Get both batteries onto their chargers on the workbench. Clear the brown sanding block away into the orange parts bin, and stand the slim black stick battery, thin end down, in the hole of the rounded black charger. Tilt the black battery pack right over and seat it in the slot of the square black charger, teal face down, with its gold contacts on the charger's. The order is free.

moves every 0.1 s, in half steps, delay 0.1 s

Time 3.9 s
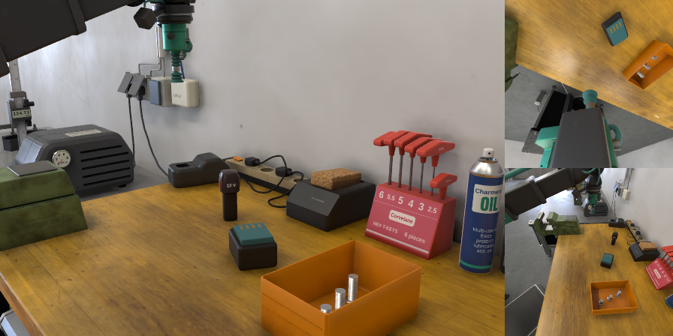C515 R470518474500600500599500489040e456477454

hold
R503506507500502500500
R506514519500504500500
R513528538500510500500
R519544560500516500500
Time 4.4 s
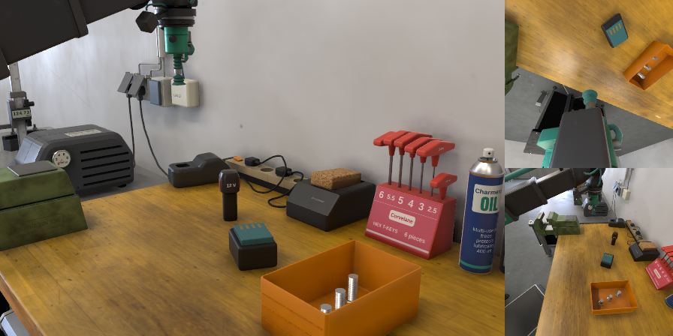C515 R471521477500600500599500486040e458480458

R525556573500518500500
R529562581500520500500
R528566585500522500500
R528566585500522500500
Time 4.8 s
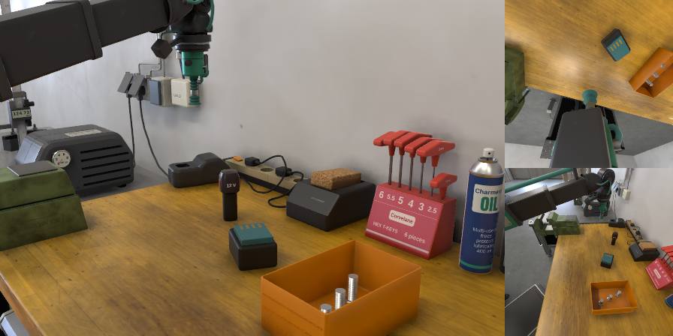C515 R477534494500600499596500472040e464490473

R528566585500522500500
R528562583501522498500
R528566585501522498500
R529566584502522501500
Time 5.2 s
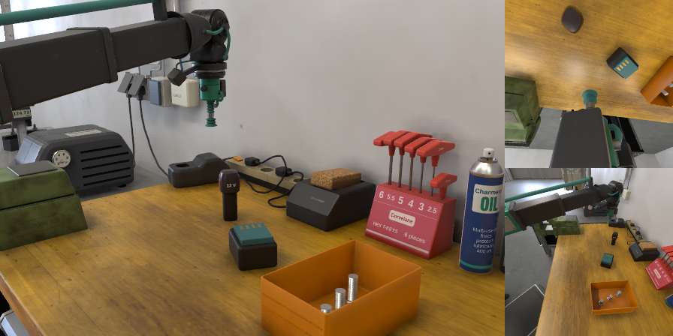C515 R483548512500600500590499456040e470502491

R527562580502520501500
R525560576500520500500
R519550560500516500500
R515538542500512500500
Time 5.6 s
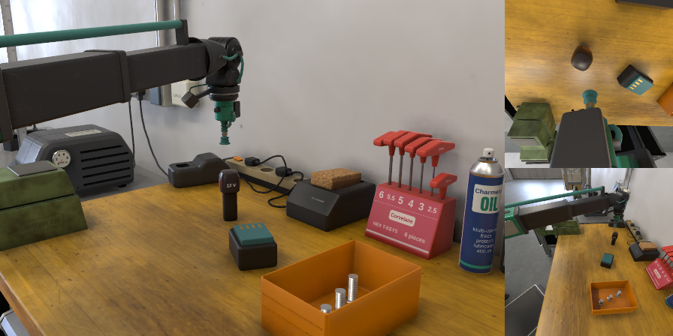C515 R488560527500600499583500444040e475513506

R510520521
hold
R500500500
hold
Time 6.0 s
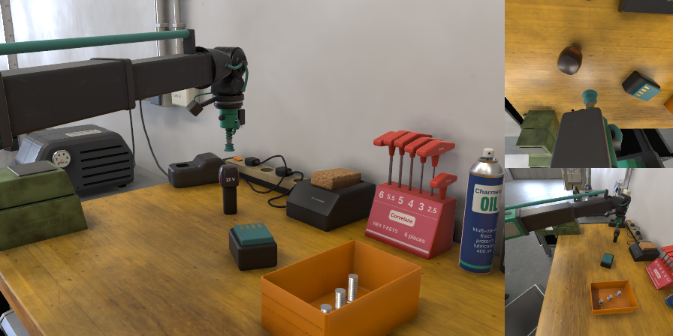C515 R489563530500600500582500442040e477515509

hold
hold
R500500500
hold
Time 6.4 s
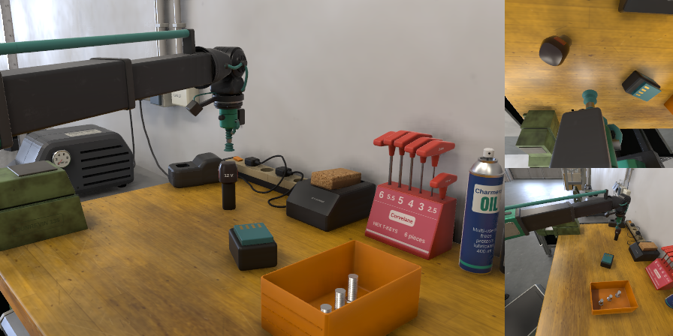C515 R489563530500600500582500442040e476515509

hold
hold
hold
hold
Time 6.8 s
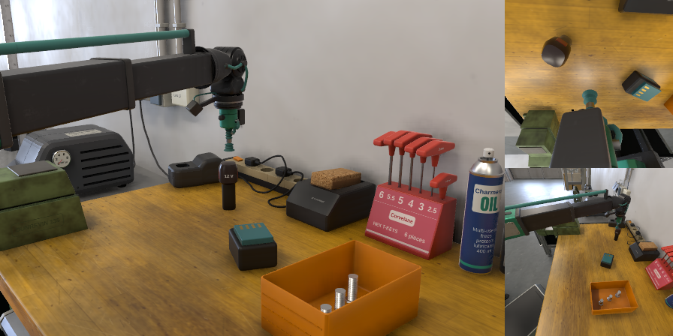C515 R489563530500600500582500442040e476515509

R498506513500500500460
R497514529
R496522548
R495528563
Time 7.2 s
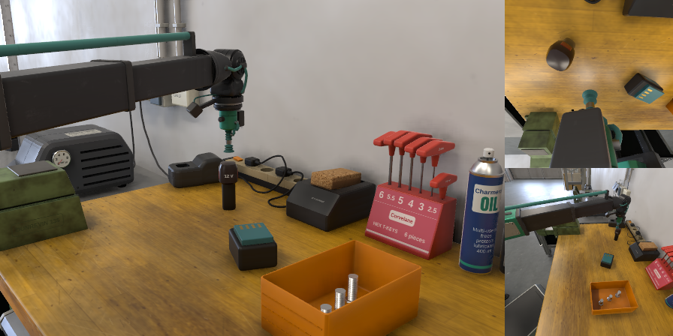C515 R489566535500600500582500442000e476518514

R494530569
R494532561
R496530541
R497526522
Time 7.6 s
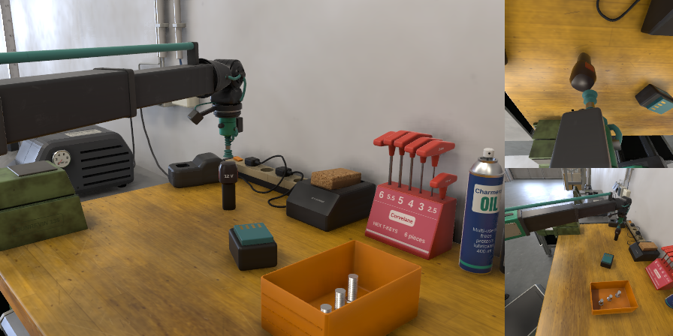C515 R488572548500600500582500442000e476523526

R499518509
R500512503
R500506500
hold
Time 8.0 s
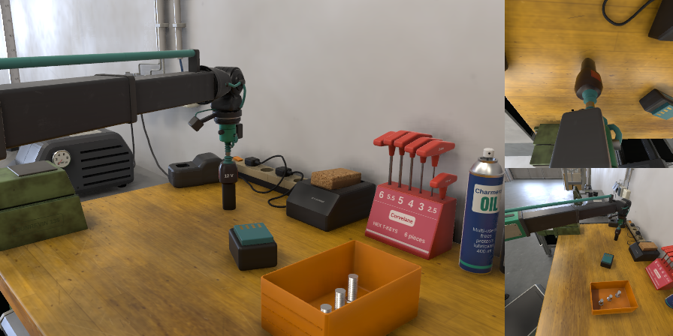C515 R487575549500600500582500442000e476526527

hold
hold
R499488502
R497472505
R491446513500496500500
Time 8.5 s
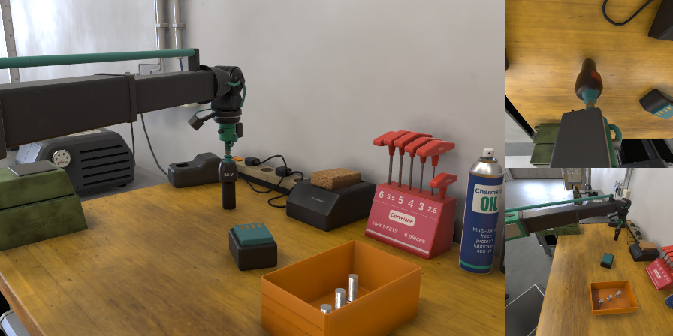C515 R487573549500600500582500442000e475524527

R484426523500492500500
R475416536500490500500
R470418547500488500500
R463428557500486500500
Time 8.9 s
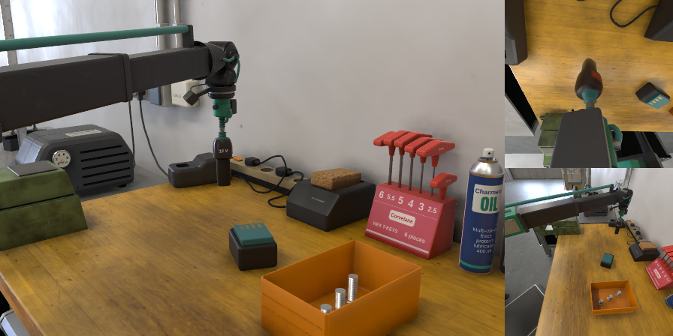C515 R482557556500600500585500448000e471510534

R455444564500486500500
R450470572500486500500
R446486582500486500500
R442496586500486500500
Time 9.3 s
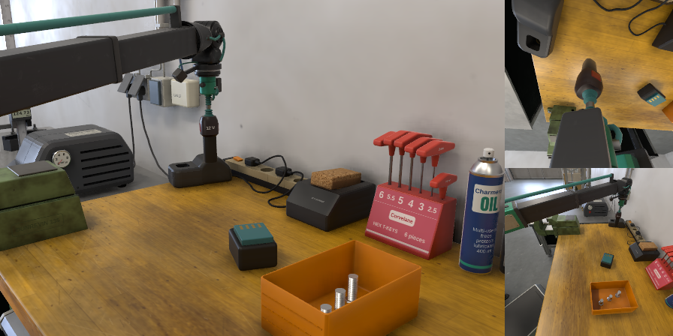C515 R472549571500600499590500457000e462503549

R441500585502486501500
R442506584502484501500
R442510584500484500500
R450522575500486500500
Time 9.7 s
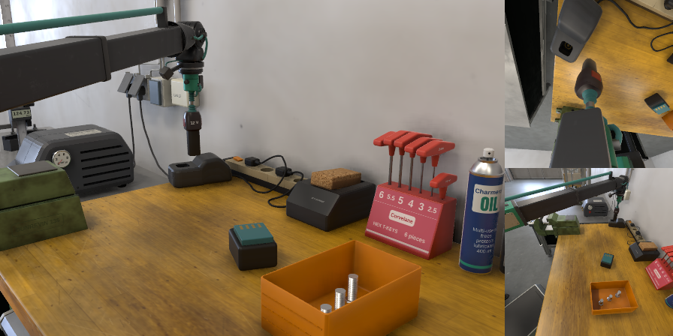C515 R460550589500600500594500467000e452504565

R456532567500488500500
R472532544500492500500
R482524526500494500500
R491512509
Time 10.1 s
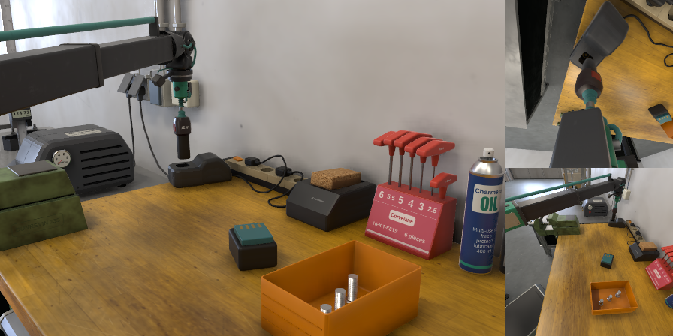C515 R453557599500600499597500474000e446509576

R498502503
hold
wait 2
R501500498502500501500
R503504500506502502500
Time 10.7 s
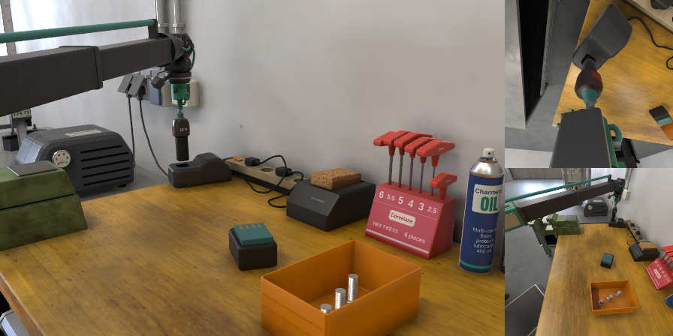C515 R453557600500600500597500474000e446510576

R503508500506502502500
R503510500503500502500
R500510500502500501500
R500510500502500501500
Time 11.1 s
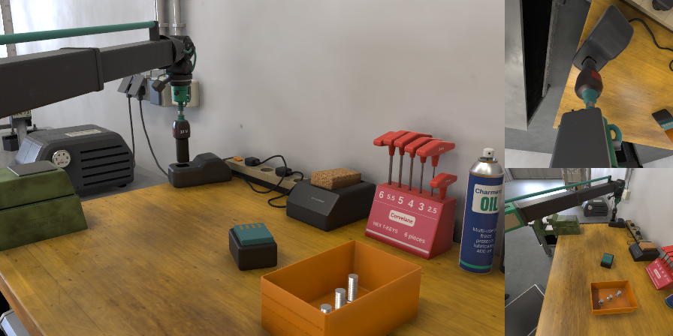C515 R453559600498600503596502474000e447512574

R500510500
R500512500
R500512500
R500510500
